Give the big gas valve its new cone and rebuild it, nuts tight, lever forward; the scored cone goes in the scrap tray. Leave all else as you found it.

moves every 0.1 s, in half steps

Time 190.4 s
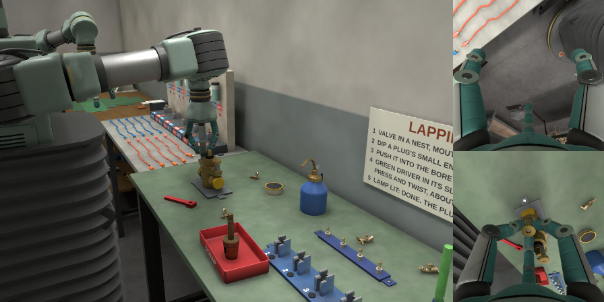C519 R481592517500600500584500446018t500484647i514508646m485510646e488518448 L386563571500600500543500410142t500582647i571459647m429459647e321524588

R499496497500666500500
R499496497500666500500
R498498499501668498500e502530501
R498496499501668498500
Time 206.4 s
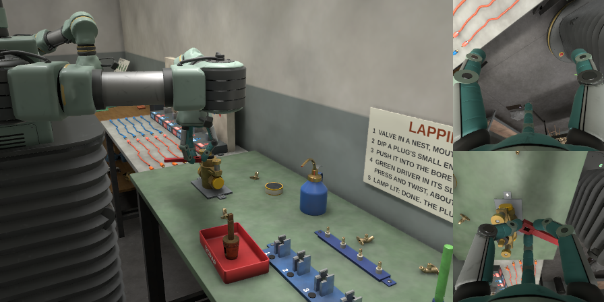C519 R479586492499600499400499501020t500480646i515509646m485508646e496528424 L386563572500600500543500410142t500582647i571459647m429459647e320524588

R534416577502438501500
R527438562502444501500t500517491m525489484
R519472543502450501500
R510512525502456501500
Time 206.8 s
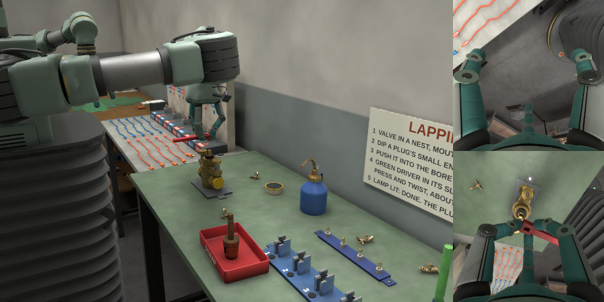C519 R484575503499600499405498470020t500480646i516509647m485508646e494517433 L386563572500600500543500410142t500582647i571459647m429459647e321524588

R505538512502466501500
R503548504
R501538498500490500500
hold
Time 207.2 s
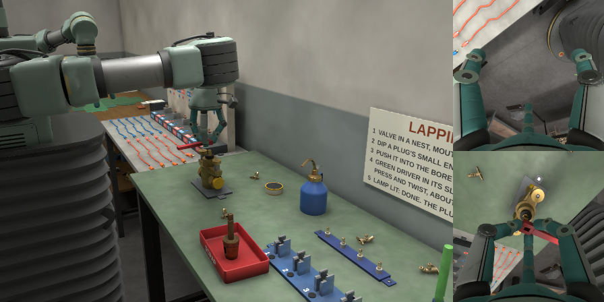C519 R485581505498600499410498456020t500480646i516509647m485509646e493521435 L386563571500600500543500410142t500582647i571459647m429459647e321524588

R497508496
hold
hold
R499498497
hold
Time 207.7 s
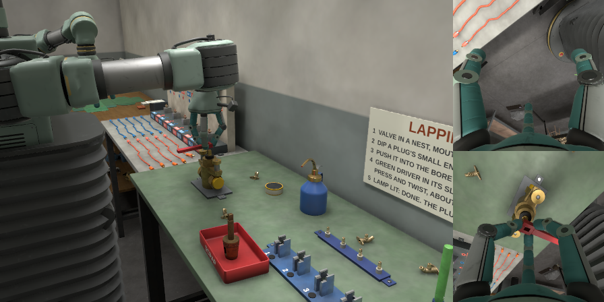C519 R485583505498600499410498456020t500480646i516509647m485509646e493521435 L386563571500600500543500410142t500582647i571459647m429459647e321524588

hold
Ri475488483
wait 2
R503502499502504501500
R504506500501508503500
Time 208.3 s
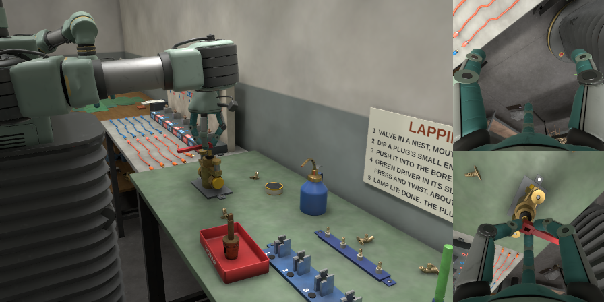C519 R485583505498600499410498456020t500481646i516510646m485509646e493521435 L386563571500600500543500410142t500582647i571459647m429459647e321524588

R506510501501510503500
R504510500
R503510499
R501510498
